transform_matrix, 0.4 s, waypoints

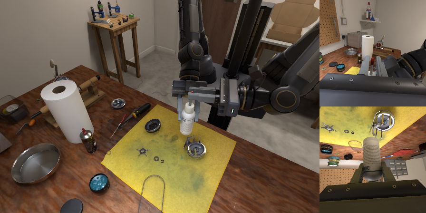R 535 0 168, 70 40 -59, -50 87 0, 42. L 531 1 269, 34 -94 -8, -94 -34 0, 16. Base. Camera 913 147 594, -60 -41 -69, -56 83 0
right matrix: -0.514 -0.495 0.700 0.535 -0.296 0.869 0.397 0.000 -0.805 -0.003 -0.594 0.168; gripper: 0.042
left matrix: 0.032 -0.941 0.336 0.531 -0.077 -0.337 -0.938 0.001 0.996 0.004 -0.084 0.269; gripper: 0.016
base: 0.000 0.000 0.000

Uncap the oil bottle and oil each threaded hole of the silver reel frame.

right matrix: -0.514 -0.495 0.700 0.535 -0.296 0.869 0.397 0.000 -0.805 -0.003 -0.593 0.168; gripper: 0.036
left matrix: 0.032 -0.941 0.336 0.531 -0.077 -0.337 -0.938 0.001 0.997 0.004 -0.083 0.272; gripper: 0.000
